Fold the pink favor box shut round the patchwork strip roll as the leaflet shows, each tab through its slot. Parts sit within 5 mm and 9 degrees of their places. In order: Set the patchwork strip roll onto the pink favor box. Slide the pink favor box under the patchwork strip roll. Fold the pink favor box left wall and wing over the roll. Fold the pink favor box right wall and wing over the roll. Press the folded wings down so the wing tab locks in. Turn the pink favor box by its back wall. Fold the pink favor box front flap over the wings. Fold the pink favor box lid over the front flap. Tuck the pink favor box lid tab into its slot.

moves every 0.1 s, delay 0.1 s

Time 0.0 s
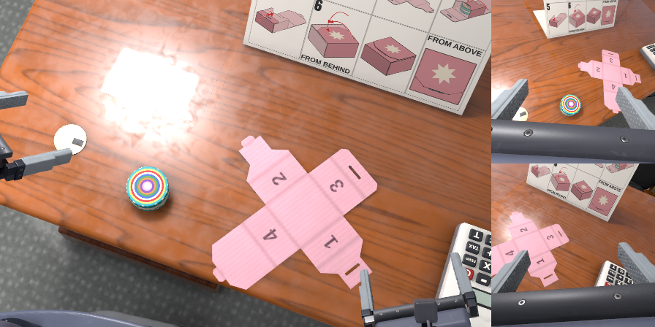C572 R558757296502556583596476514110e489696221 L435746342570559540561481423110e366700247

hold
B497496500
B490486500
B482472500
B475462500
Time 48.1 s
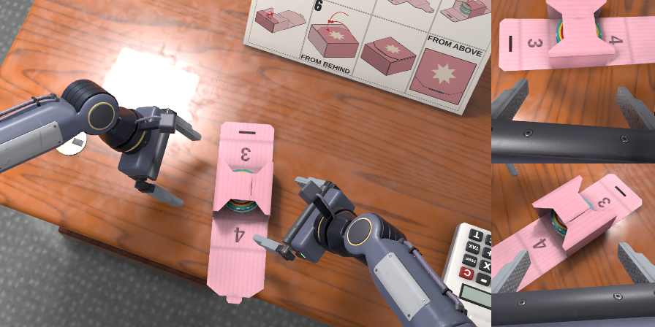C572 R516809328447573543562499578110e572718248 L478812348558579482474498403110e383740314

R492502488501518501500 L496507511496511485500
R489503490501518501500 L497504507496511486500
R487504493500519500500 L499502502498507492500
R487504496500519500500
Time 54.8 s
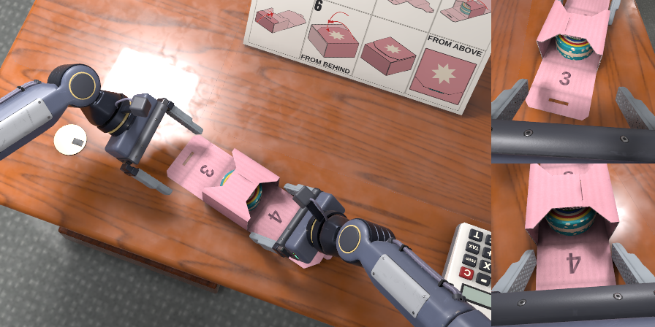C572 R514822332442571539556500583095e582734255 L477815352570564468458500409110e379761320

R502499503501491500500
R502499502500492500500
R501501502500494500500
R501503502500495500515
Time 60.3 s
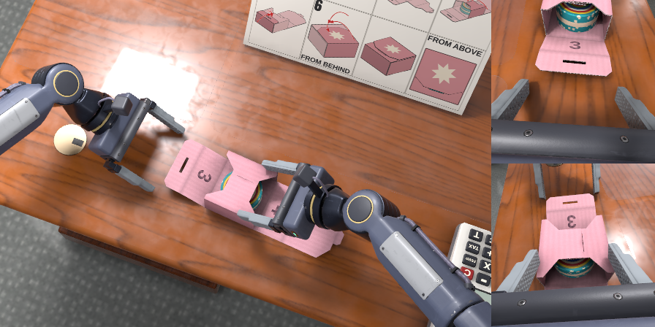C572 R506811339426557535543500590086e586744257 L468822356570564467458500409100e376766319

hold
hold
L502499499
L509498495
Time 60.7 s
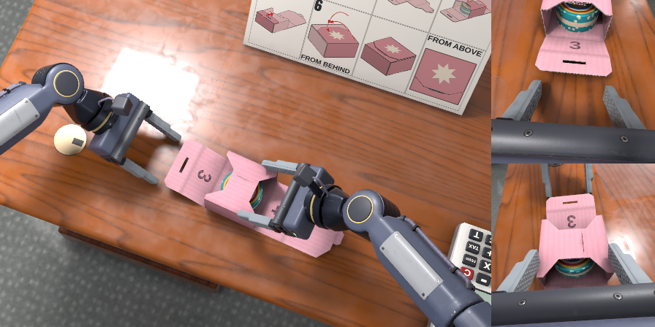C572 R506811339426557535543500590086e586744257 L468822356570564467458500409077e376766319

L517494491
L515485492499500497500
L510478495497500494500
L511475494e500500500
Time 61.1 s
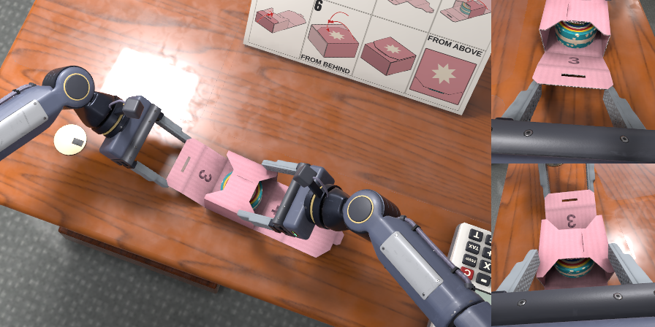C572 R506811339426557535543500590086e586744257 L474818353571562466458500409077e378764319

L517476491499500498500e504494501
L522481489
L525485488
L524490487
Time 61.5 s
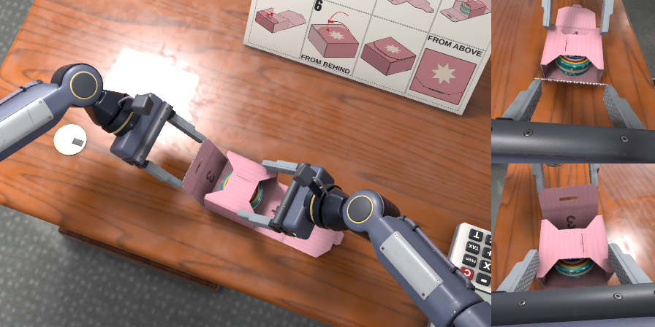C572 R506811339426557535543500590086e586744257 L482809350573559465457500409077e379761320

L521495489
L516497492
L511497494
L510498494
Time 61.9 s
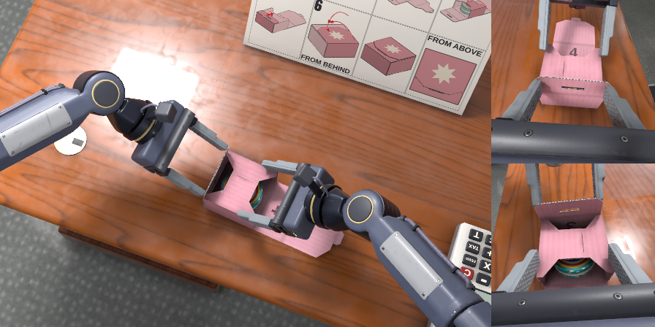C572 R506811339426557535543500590086e586744257 L490807346573559465457500410077e384759321

L510500494
L509502495
L507503496
L505504497e502506502
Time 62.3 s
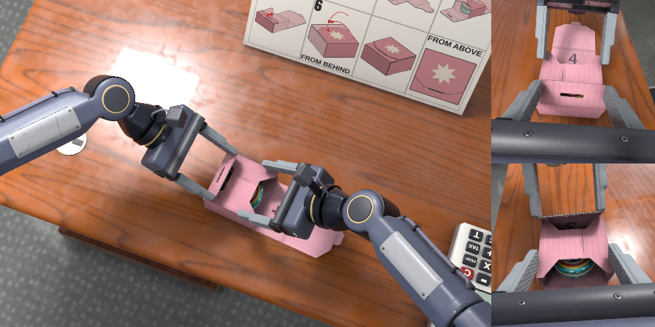C572 R506811339426557535543500590086e586744257 L494807344573559465457500410077e386758322

L504506497e501508502
L503508497
L502508498
hold
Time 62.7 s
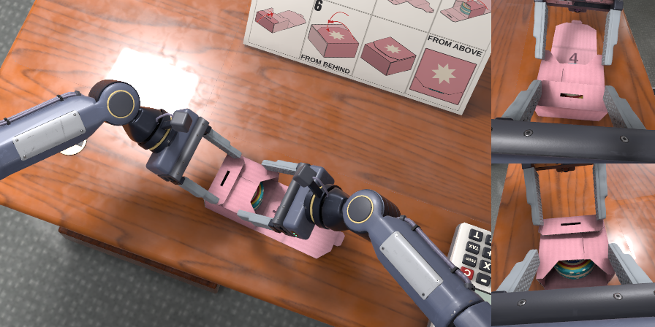C572 R506811339426557535543500590086e586744257 L495810343573559466458500409077e387760323

hold
hold
R508496495500500498524
R517491491499500497500
R528492486e506492477 L499503499
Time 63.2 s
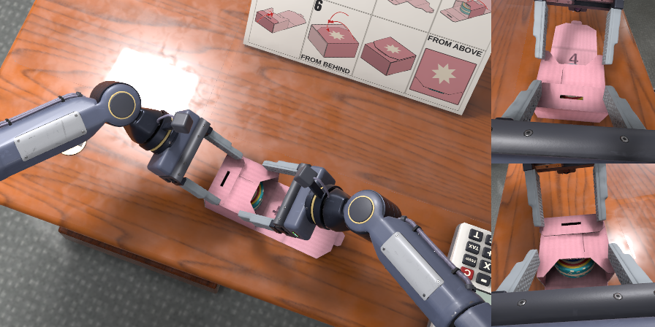C572 R507810338426558535543500590086e586743256 L496810343574558465457500409077e387761323

R536500481499500498500e510499472
R539510479499500498500e511504472
R536517480499500498500e510507476
R534522481499500497500e510510479
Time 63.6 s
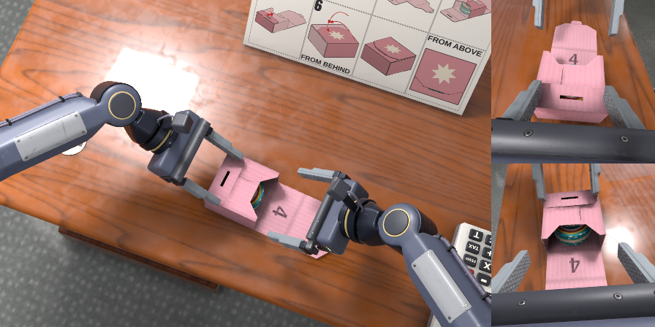C572 R520809332428560535543500590110e590742244 L496810343574558465457500409077e387761323

R531524482499501497500e508510483
R519523488499501498500
R508520494499500498500
R502511499
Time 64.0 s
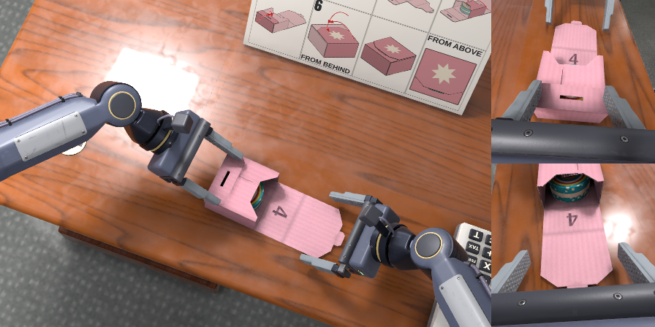C572 R534820324431563534544500590110e593746237 L496810343574558465458500409077e387761323

R500504500
hold
R500501500500501499473
hold
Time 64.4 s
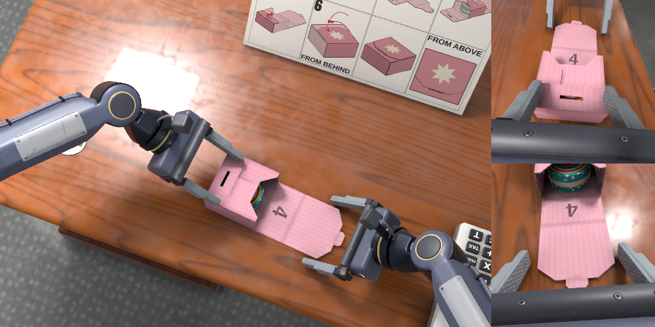C572 R535823324431564534544500590110e594747238 L496810343574558465457500409077e387761323

hold
hold
hold
hold
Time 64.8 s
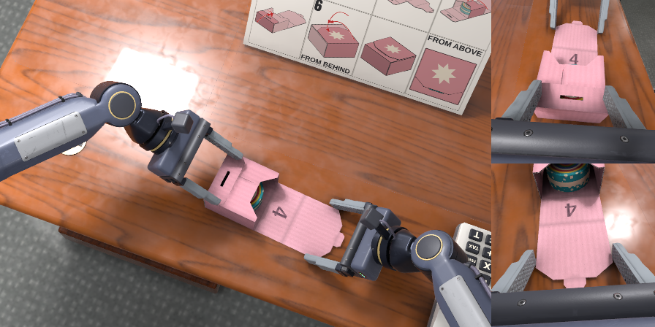C572 R535823324431564534544500590095e594747238 L496810343574558465457500409077e387761323

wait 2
R498495500500500500507
R498488500
R496479501499500499500
R494474502499500498500
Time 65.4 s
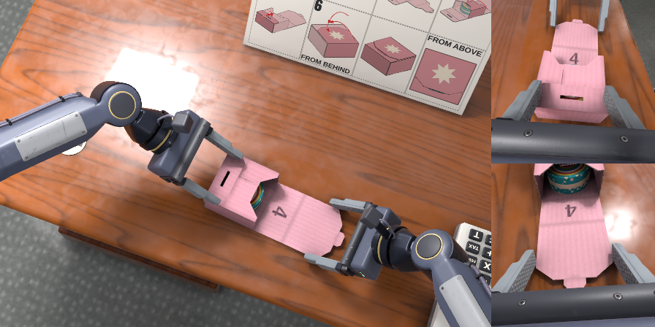C572 R535821324431564534544500590095e593745238 L496810343574558465457500410077e387761323

R490473504498500496500
R488474505497500493500
R487477505497500492500e481472509
R488482505497500493514e484479509
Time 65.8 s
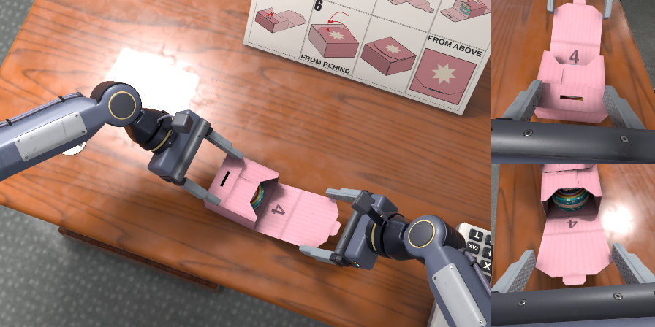C572 R532810325436570531544500590096e587733239 L496810343574558465457500410077e387761323

R495494502499500498500e496495504
R504505498502500503500
R509513495504500507500
R510517494504500508500
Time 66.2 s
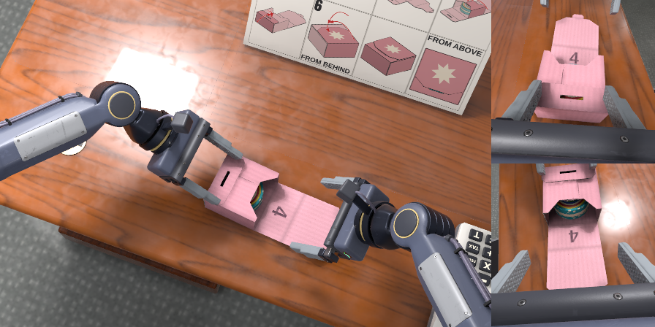C572 R530807326439573530544500590110e584730241 L496810343574558465457500409077e387761323

R508519494504500507500
R507521495503500505500
R507522496503500506500
R507521496504500508500
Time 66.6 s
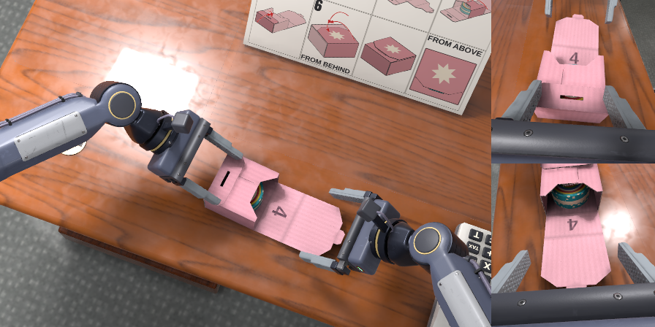C572 R533816324432565534544500590110e591741237 L496810343574558465457500409077e387761323

R504513497503500506500
hold
hold
R500499500500500500497
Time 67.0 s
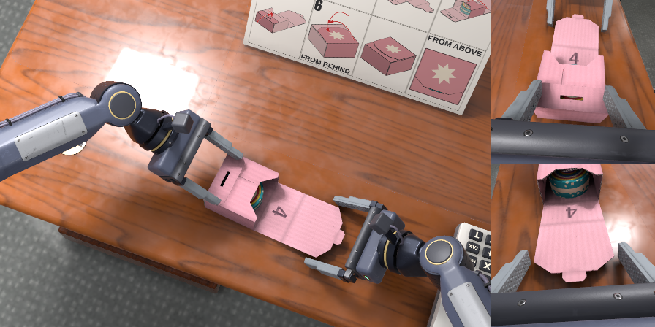C572 R535822323427558536544500590110e595751235 L496810343574558465457500410077e387761323

hold
hold
R499499499
R499499499500500500497
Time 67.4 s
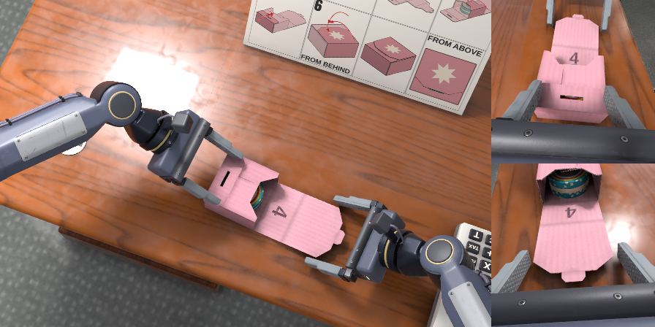C572 R536821324427557536544500590107e595751235 L496810343574558465457500409077e387761323

hold
R499500499500500500497
hold
R500500499500500500497
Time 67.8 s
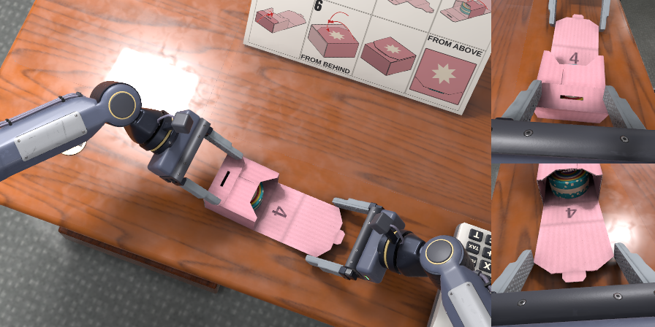C572 R535821323426557536544500590101e595751235 L496810343574558465457500409077e387761323

R500499500
R500499500500500500497
hold
R499499499500500500497
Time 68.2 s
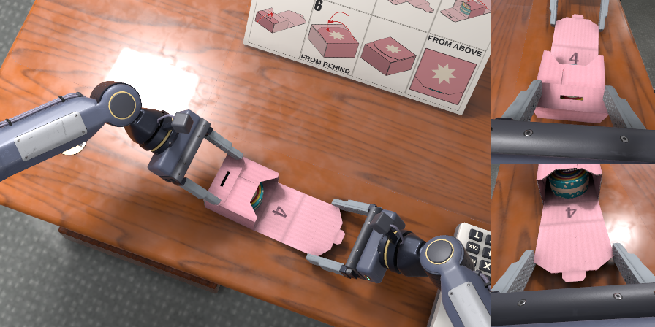C572 R536822323426557536544500590096e595751235 L496810343574558465457500409077e387761323

hold
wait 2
R496486501e498494499
R493473503e495485498
R488468505e493481501
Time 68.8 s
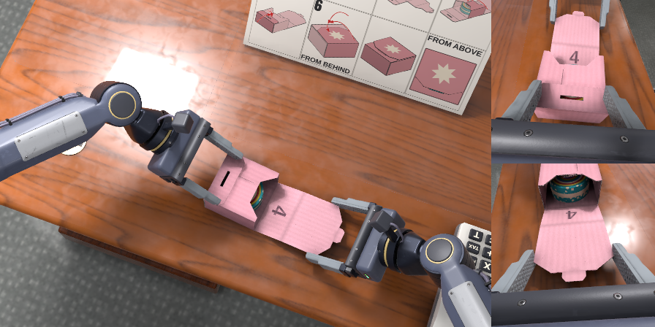C572 R535818324427557536544500590096e595750235 L496810343574558465457500410077e387761323

R485469507501500500500
R481472509501500500500
R478475510
R476479511
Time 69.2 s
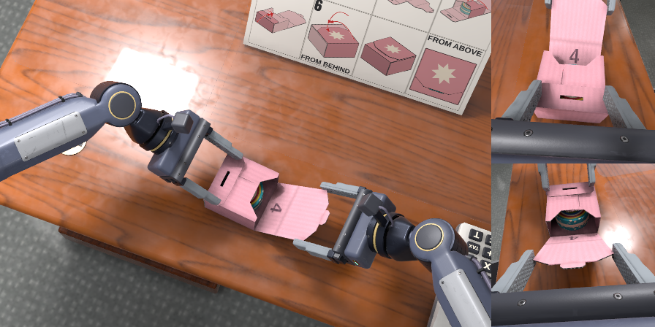C572 R528806327427558536544500590096e592741236 L496810343574558465457500409077e387761323

R474483512
R472486513
R473490513500500499500
R482495508497500493500e484484518
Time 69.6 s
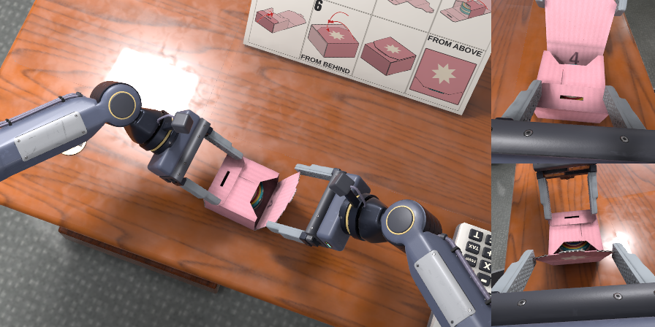C572 R517799333427558536545500589096e587736243 L496810343574558465457500410077e387761323

R492499503494499487500
R496500501492499484500
R494501502492499483500
R487503505492499483500
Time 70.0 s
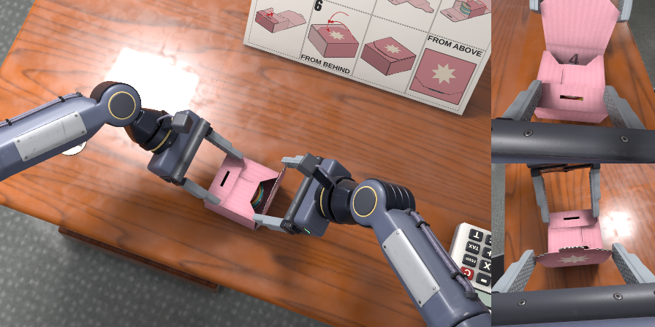C572 R513798335437572531545500589095e578725250 L496810343574558465457500409077e387761323

R481505509492500483500
R481510509493500485500
R486513506495499488500
R497515501499499497500
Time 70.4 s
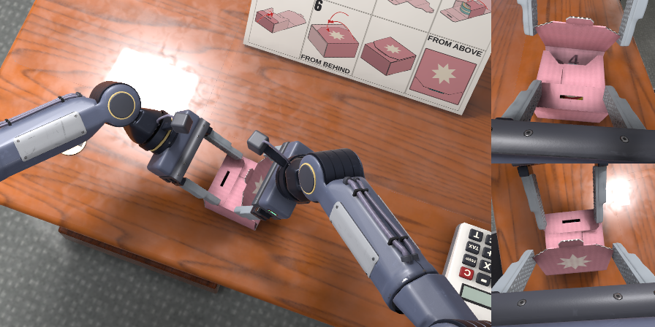C572 R506801338459589521545500589096e563717261 L496810343574558465458500409077e387761323

R504515497502500505500
R508516495504500510500
R506513495505499513514e531523493
R508502494506499515500e536526486
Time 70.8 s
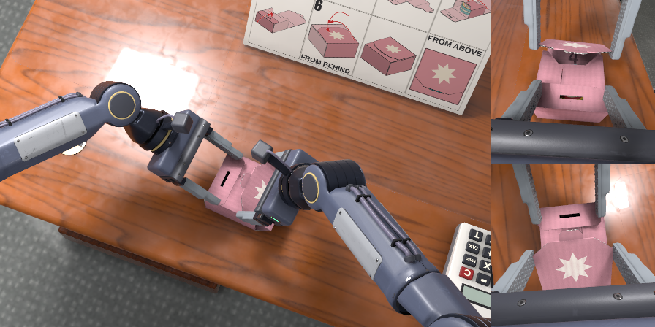C572 R507808338453585525545499589096e565720262 L496810343574558465457500409077e387761323

R511491492506500517500
R514487491507500518500
R518487490508500518500
R520490489508500517500
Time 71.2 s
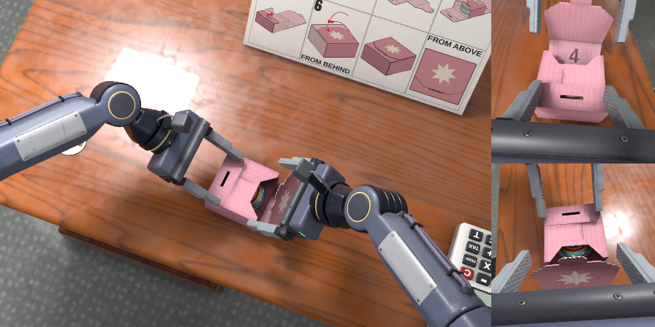C572 R513805335434568533545500589110e580730253 L496810343574558465458500409077e387761323

R522493488508500516500
R525493487506500513500
R527491486504500508500
R527490486503500506500e510514472
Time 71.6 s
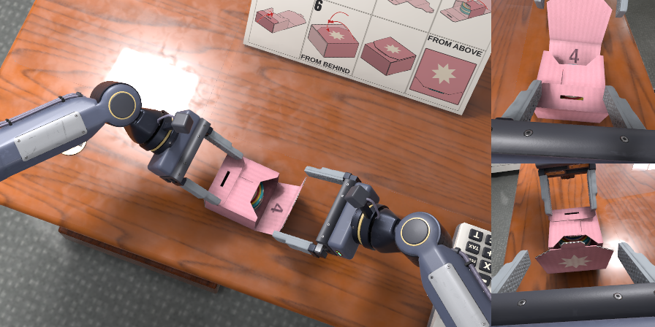C572 R523801329422550539545500589110e592744239 L496810343574558465458500409077e387761323

R524490486505498504500e508514475
R516494491519490494500e508520483
R505498496534481484500e508525492
R500499499541477480500e508530497
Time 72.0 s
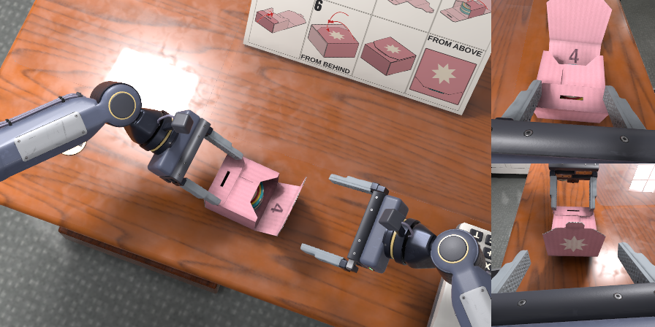C572 R532798325420544540535480591110e596751228 L496810343574558465457500409077e387761323

R499499500542477479500
R499500500542477479500
R499500500542477479500e505532499
R499499500543477478500
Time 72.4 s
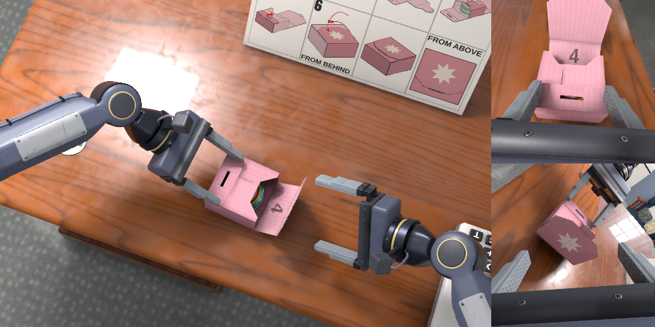C572 R532798325419544540491424565110e599763226 L496810343574558465457500409077e387761323

R498500500539479480500e502532502
R489505504525486487500
R480510509
R475512511
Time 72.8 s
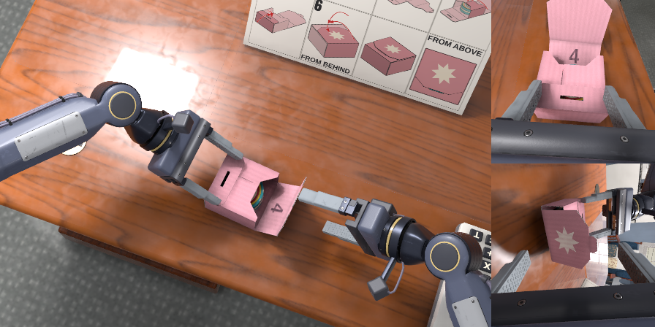C572 R530799326420544540461410521110e600776228 L496810343574558465458500409077e387761323

R474513512500500500500
R474513512
R475512511
R481503508
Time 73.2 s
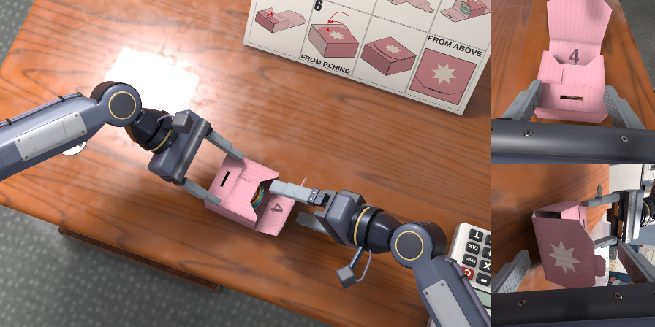C572 R518806332420544540461410519110e599777237 L496810343574558465457500409077e387761323

R487495505
R493494503
hold
hold
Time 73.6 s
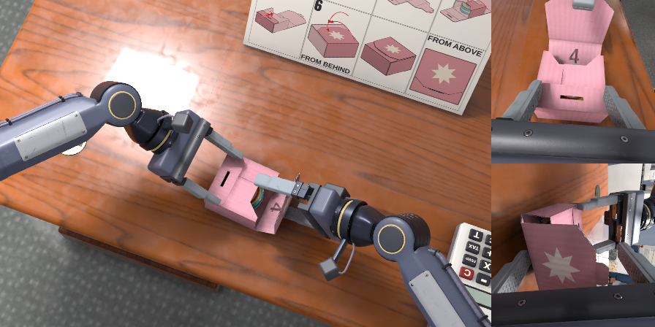C572 R513805334420544540460410520110e598775242 L496810343574558465458500409077e387761323

hold
R499499500
R497499501500499500478
R497499501
hold
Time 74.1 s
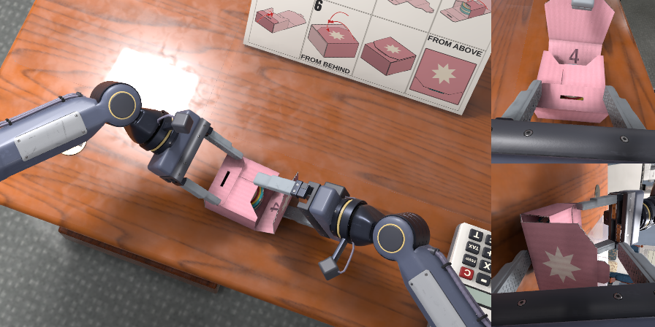C572 R513805335419544540460410520110e598775243 L496810343574558465458500409077e387761323

hold
hold
hold
R499500500500500500492
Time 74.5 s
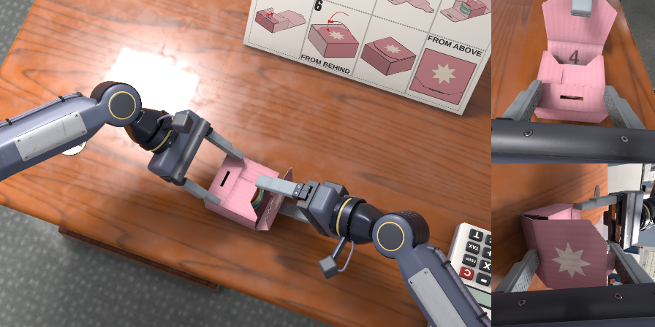C572 R513805335419544539460410519088e598775243 L496810343574558465458500409077e387761323

R500502499
R502503498
R502503498e501507498
R500501499
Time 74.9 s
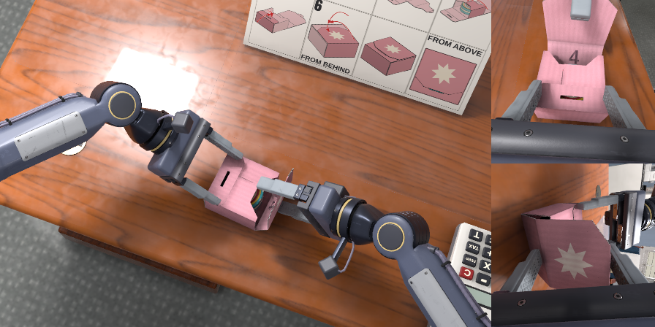C572 R513805335419544539460410519080e598775243 L496810343574558465457500409077e387761323

hold
R499499500500500500497
R499499500500500500508
hold
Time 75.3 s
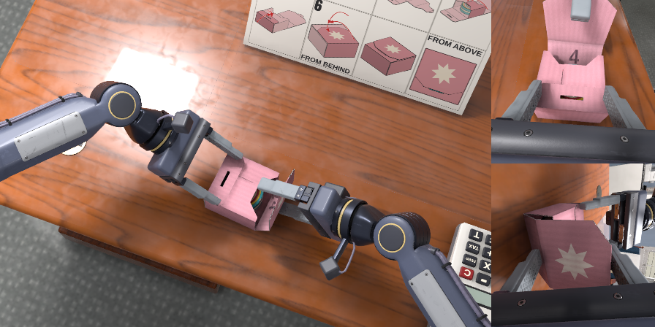C572 R513806334419544539460410520081e598776243 L496810343574558465457500409077e387761323

hold
R500500499500500500525
hold
hold
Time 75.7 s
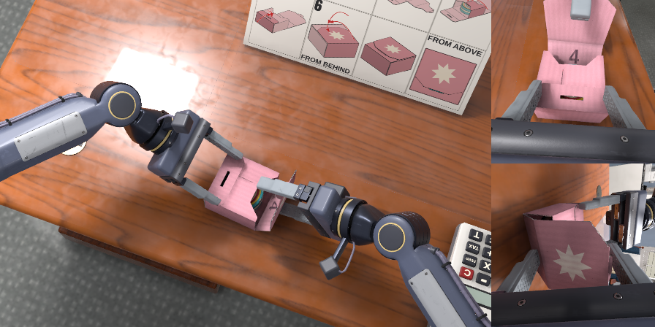C572 R513806335419544539460410520085e598776243 L496810343574558465458500409077e387761323

hold
R502497498
R518490490
R535482482
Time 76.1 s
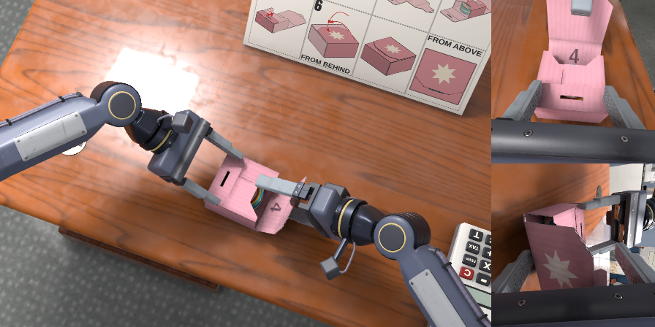C572 R513806334419544539460410520103e598776242 L496810343574558465458500409077e387761323

R544478478e505497464
R541479479e503498468
R526486486e502501480
Re500501494
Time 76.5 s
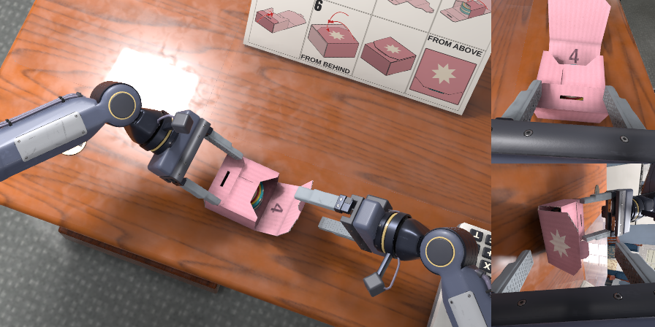C572 R528799327420545539460410520103e600774228 L496810343574558465457500409077e387761323

hold
R498500500500500500460
R499498500500500500460
R499499499500500500460
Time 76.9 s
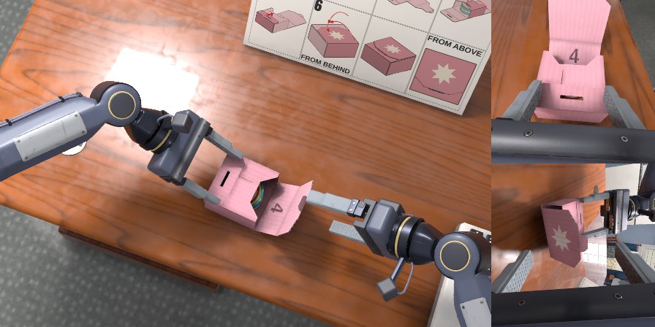C572 R533796325419544539460410520103e600774226 L496810343574558465457500409077e387761323

hold
R500499499500500500460
R500500499500500500461
hold
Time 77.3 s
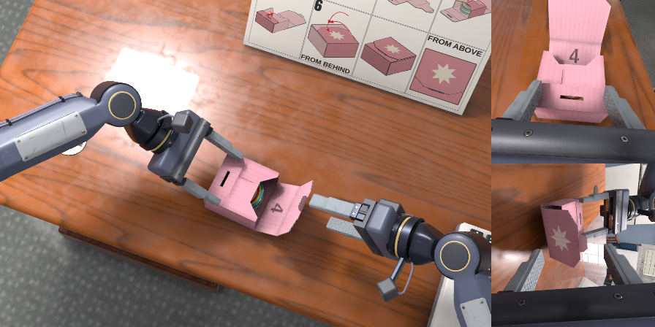C572 R533796325419544539460410520067e600774226 L496810343574558465457500409077e387761323

hold
R499499500
hold
hold
hold
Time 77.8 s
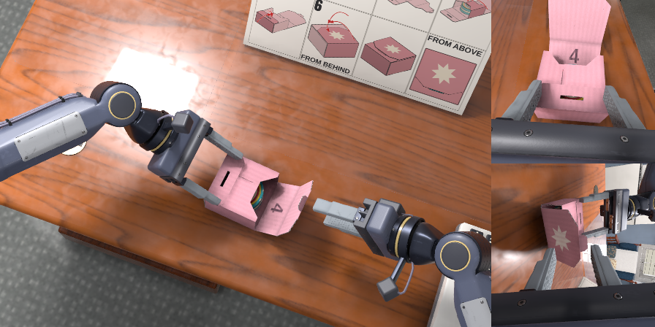C572 R533796325419544539460410520043e600774226 L496810343574558465458500409077e387761323

R498517500499500497500
R497535500497500494500
R496541501497500493500
R495538501497500493500
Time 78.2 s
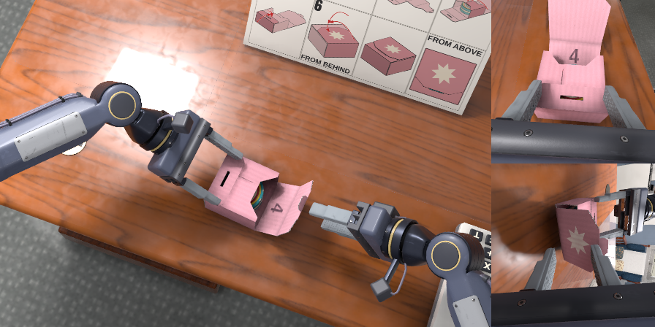C572 R532806325422550538456413522043e600775228 L496810343574558465457500409077e387761323

R491520503497500494500e499497513
R487502505497500494500
R484491507497500493500
R484489508496500492500
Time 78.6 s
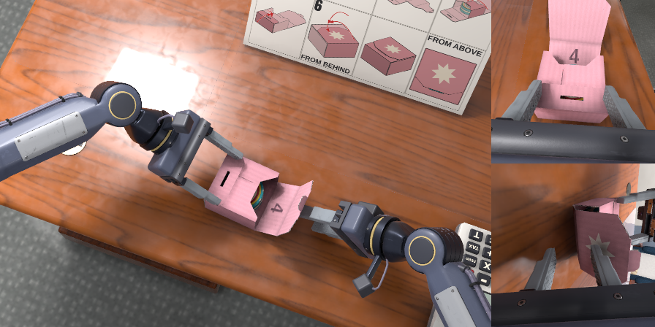C572 R528813327427558535448418526043e600773233 L496810343574558465458500409077e387761323

R483489508496501491500
R482491508496501490500
R482493508495500489500
R482497508495500489500
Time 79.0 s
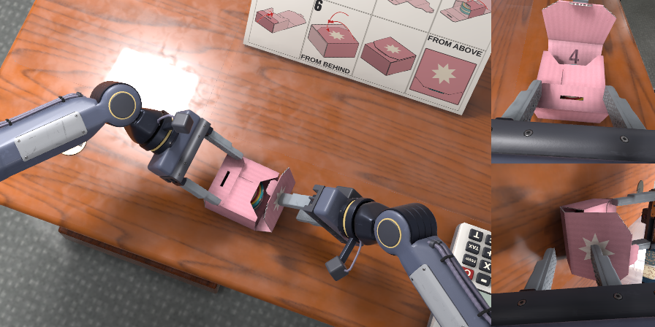C572 R520809331436570532438428531043e596758243 L496810343574558465457500409077e387761323

R484499507495500489500
R486500506495500490500
R488503505496500492500e487489521
R490507504498500495500e491498517
